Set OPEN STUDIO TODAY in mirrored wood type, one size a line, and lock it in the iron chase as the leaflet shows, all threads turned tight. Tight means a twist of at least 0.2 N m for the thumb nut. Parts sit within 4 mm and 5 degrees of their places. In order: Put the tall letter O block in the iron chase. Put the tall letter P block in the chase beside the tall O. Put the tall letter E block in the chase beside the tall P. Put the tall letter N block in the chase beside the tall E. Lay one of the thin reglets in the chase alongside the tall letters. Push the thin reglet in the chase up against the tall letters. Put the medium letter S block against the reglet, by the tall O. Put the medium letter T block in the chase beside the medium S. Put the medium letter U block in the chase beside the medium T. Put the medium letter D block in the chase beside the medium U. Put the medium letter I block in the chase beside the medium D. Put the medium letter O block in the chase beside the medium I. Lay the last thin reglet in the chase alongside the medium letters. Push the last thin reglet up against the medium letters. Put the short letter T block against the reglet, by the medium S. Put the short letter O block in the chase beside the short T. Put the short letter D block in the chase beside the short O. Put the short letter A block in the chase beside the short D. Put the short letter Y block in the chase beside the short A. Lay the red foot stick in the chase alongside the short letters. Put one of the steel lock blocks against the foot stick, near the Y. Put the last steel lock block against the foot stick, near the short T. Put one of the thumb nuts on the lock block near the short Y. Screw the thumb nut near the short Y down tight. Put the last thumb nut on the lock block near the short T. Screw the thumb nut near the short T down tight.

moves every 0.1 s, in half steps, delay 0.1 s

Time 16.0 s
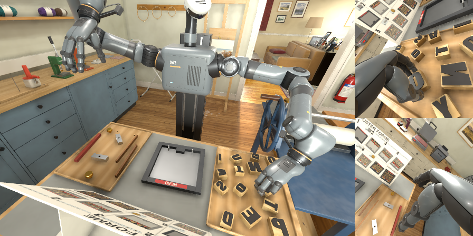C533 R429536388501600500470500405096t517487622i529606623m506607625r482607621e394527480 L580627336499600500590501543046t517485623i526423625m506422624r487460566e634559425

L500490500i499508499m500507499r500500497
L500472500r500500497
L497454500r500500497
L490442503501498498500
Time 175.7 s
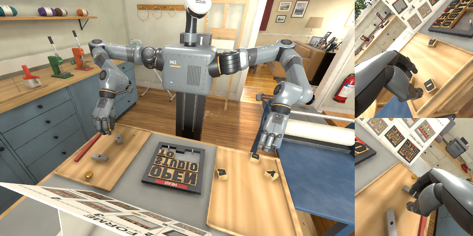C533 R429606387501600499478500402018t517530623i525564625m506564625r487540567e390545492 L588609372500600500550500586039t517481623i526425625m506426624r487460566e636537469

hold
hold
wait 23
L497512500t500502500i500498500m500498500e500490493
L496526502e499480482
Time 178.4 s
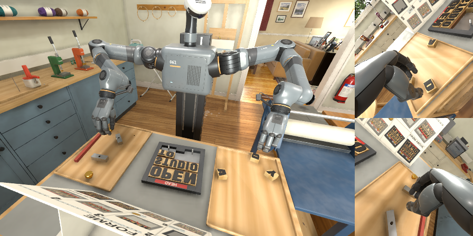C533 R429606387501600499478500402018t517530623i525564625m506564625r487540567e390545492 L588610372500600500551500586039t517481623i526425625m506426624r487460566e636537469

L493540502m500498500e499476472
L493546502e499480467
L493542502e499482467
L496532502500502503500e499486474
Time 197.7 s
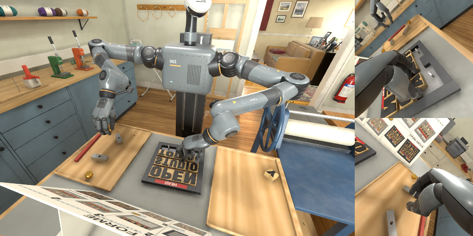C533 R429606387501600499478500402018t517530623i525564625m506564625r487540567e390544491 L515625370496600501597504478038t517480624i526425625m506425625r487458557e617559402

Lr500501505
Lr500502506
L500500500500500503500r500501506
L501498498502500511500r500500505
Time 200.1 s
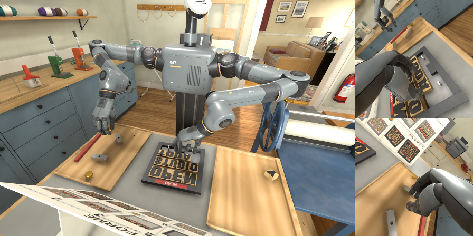C533 R429606387501600499478500402018t517530623i525564625m506564625r487540567e390545492 L511617371499600500598501478042t517483624i526424625m506424625r487460566e615556400

R500462500e500464500 L500460500e500464500
R500454503e499458502 L500454503e500460500
R500450500e500456500 L499450502e500454500
R500452500e500454500 L500452500e498454499
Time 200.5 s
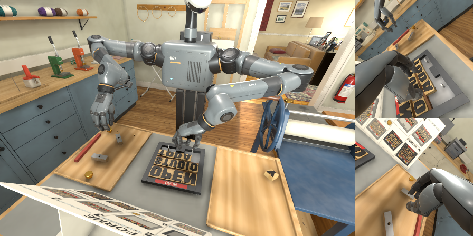C533 R429599387501600499478500402018t517530623i525564625m506564625r487540567e390538492 L511609371499600500598501478042t517483624i526424625m506424625r487460566e615549400

R500460500e500458500 L500460500e498458499
R500462500e500462500 L500464500e498462499
R500462500e500462500 L500462500e498464499
R500462500e500462500 L500460500e500464500
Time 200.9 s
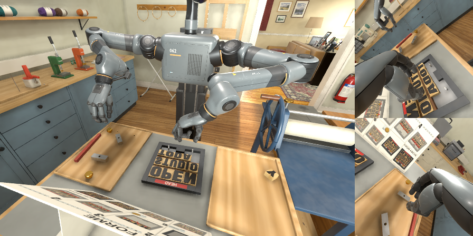C533 R429589387501600499478500402018t517530623i525564625m506564625r487540567e390529492 L511600371499600500598501478042t517483624i526424625m506424625r487460566e615539400

R500466500e500464500 L500466500e500464500
R500472500e500470500 L500472500e499470502
R500482500e498476499 L500482500e498474499
hold
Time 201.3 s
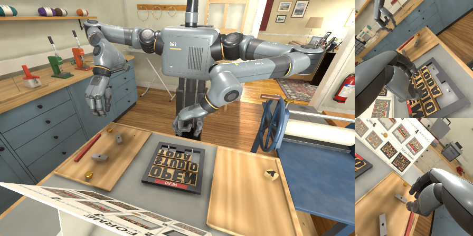C533 R429582387501600499478500402018t517530623i525564625m506564625r487540567e390521492 L511593371499600500598501478042t517483624i526424625m506424625r487460566e615532400

hold
hold
hold
L503500500t500499500i500501500
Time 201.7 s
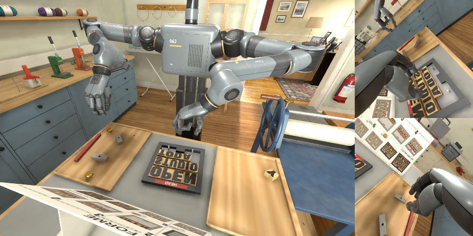C533 R429581387501600499478500402018t517530623i525564625m506564625r487540567e390520491 L511592371499600500598501478042t517483624i526424625m506424625r487460566e615530400

L518504496501496498500
L538510493501490498500
L568518485500484500500
L594526477499478502500
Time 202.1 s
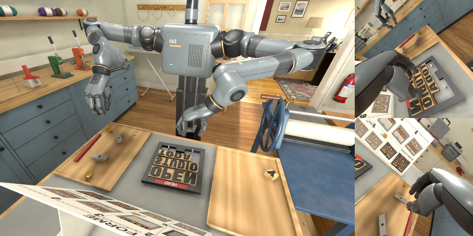C533 R428581387501600499478500402018t517530623i525564625m506564625r487540567e390520491 L516594370500600501598501483041t517482624i526424625m506424625r487460566e617529402

L611530475500474500500
L613532474500474500500
L612532473500474500500
L612532473500472500500
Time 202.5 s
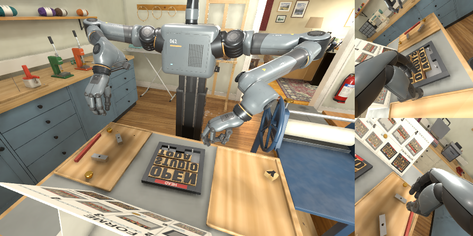C533 R429581387501600499478500402018t517530623i525564625m506564625r487540567e390520491 L540600364499600500600501502041t517482624i526424625m506424625r487460566e628523414

L615532472501472498500
L615532472501474498500
L615532472500474500500
L612532473500474500500
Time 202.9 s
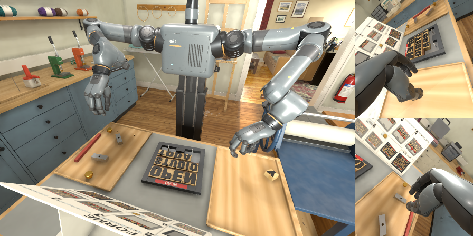C533 R429581387501600499478500402018t517530623i525564625m506564625r487540567e390520491 L564607358498600500598501522041t517482624i526424625m506424625r487460566e632516424

L611532475501474498500
L603530474501474498500
L584532480500480500500
L561534488498486499500
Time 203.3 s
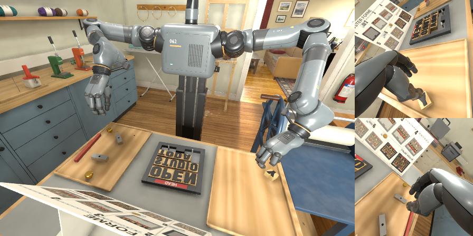C533 R429581387501600499478500402018t517530623i525564625m506564625r487540567e390520491 L584613353498600500592501539041t517482624i526424625m506424625r487460566e633514428

L536536492498492499500
L516534495500496500500
L506522499
hold
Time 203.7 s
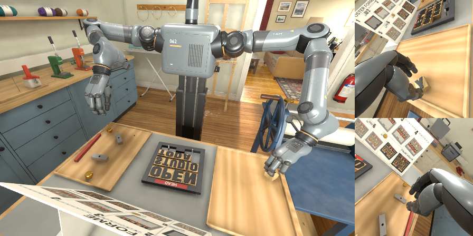C533 R429581387501600499478500402018t517530623i525564625m506564625r487540567e390520491 L594622351498600500589502545041t517482624i526424625m506424625r487460566e634518426

hold
hold
hold
L498508499
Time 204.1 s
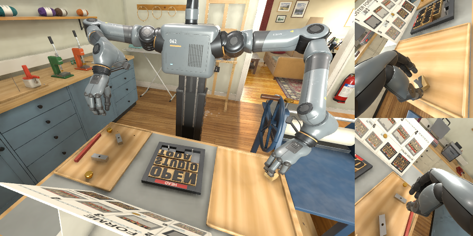C533 R429581387501600499478500402018t517530623i525564625m506564625r487540567e390520491 L594622351498600500589502545041t517482624i526424625m506424625r487460566e634518426

L498518499e497508490
L500524500e495506489
L500520500e498508493
L499514502
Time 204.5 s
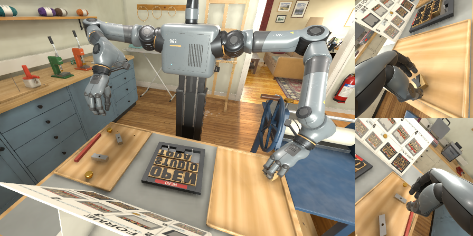C533 R429581387501600499478500402018t517530623i525564625m506564625r487540567e390519491 L594626351498600500589502545041t517482624i526424625m506424625r487460566e633520425

hold
hold
hold
Lt500495500i499506500m500505500
hold
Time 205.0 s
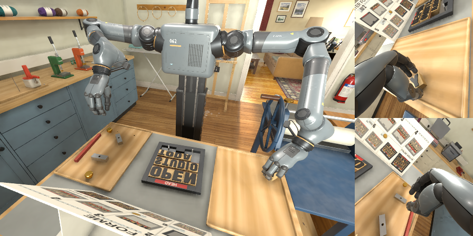C533 R429581387501600499478500402018t517530623i525564625m506564625r487540567e390520491 L593627351498600500589502545041t517482624i526424625m506424625r487460566e633521424

Lt500495500i499506500m500505500
Lt500496500i499506500m500505500
Lt500501500i500501500m500505500
Lt500498499i500503499m500501499
Lt501492499i500504499m500502499r500500499
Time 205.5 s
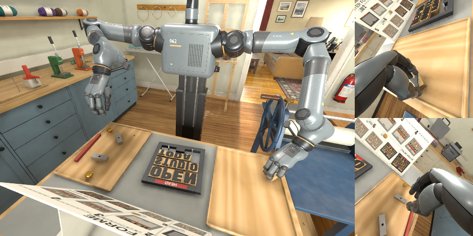C533 R429581387501600499478500402018t517530623i525564625m506564625r487540567e390519491 L593627351498600500589502545031t516479624i526431625m506431625r487460566e633521424

Lt501486497i500506498m500503498r500500497
L500490500t501485497i499507498m500505498
L500474500i499508498m500506498r500500497
L497456500500498497500r500500497
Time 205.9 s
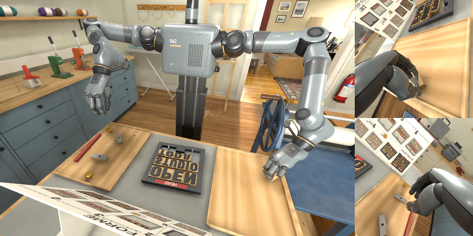C533 R429581387501600499478500402018t517530623i525564625m506564625r487540567e390520491 L593626351498600500589501545029t516477623i525431625m506431624r487460564e633520424

L493442502r500500497
L481446506505494494500t502486497r500500497
L460460510509486487500
L438478514512480484500r500499497
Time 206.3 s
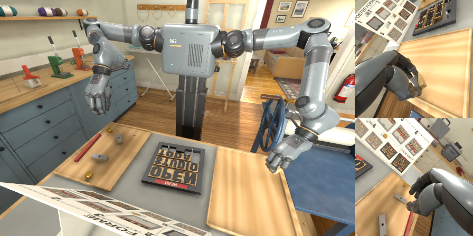C533 R429581387501600499478500402018t517530623i525564625m506564625r487540567e390520491 L592616352501600501588498548029t516477623i525432625m506431624r487460560e633513428

L423490518513474482500
L413494520512472484500
L402494522508468486500r500499499
L392496525507462490500
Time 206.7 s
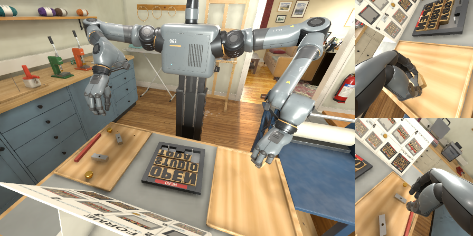C533 R429581387501600500478500402018t517530623i525564625m506564625r487540567e390520491 L577612356513598513578482561029t516477623i525432625m506431624r487459557e633514427

L387498529504458495500
L387498529500460500500
L389502530495460504500
L390502531488460506500
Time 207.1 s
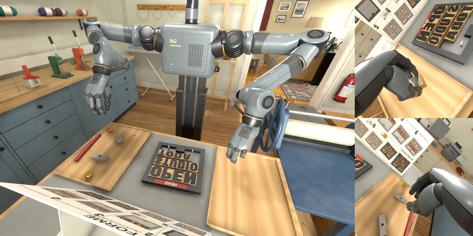C533 R429581387501600499478500402018t517530623i525564625m506564625r487540567e390520491 L553611362513597520557476579029t516477623i525432625m506431624r487458557e631525419

L392504532481460509500e465582460
L397506531477464511500e454594464
L417514526476470509500e455592474
L440524521480478507500
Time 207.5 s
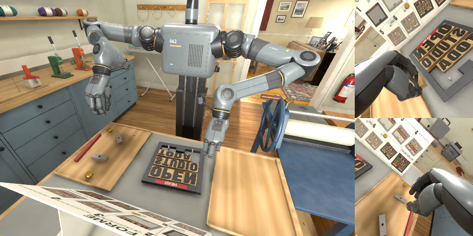C533 R429581387501600499478500402018t517530623i525564625m506564625r487540567e390520491 L530612368503599511533488594029t516477623i525432625m506431624r487458557e623543411

L466534512486488505500
L486536505493496502500
L496524502
hold
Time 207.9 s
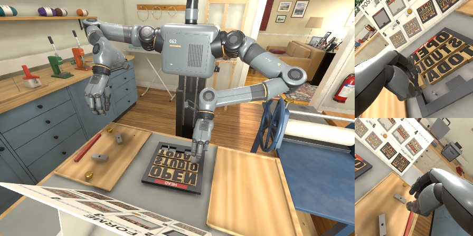C533 R428581387501600499478500402018t517530623i525564625m506564625r487540567e390520491 L521618371499600501523499597029t516477623i525432625m506431624r487458557e617556409

hold
hold
L501506498500498500500
L501514498500496500500
L498512499500496500500
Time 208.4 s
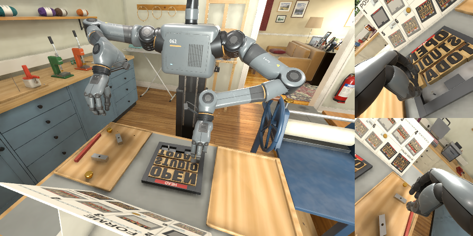C533 R429581387501600499478500402018t517530623i525564625m506564625r487540567e390520491 L521620371499600501522500598029t516477623i525432625m506431624r487458557e616557409

L493506500
L496506499
L500508500
L502510501497500500500
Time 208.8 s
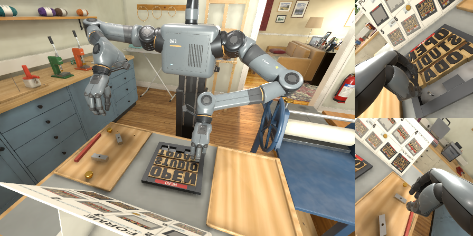C533 R429581387501600499478500402018t517530623i525564625m506564625r487540567e390520491 L520622370499600501520500598029t516477623i525432625m506431624r487458557e615559409

L502510504493500502500
L502512504488500503500
L504510505485500504500
L501508506485500504500
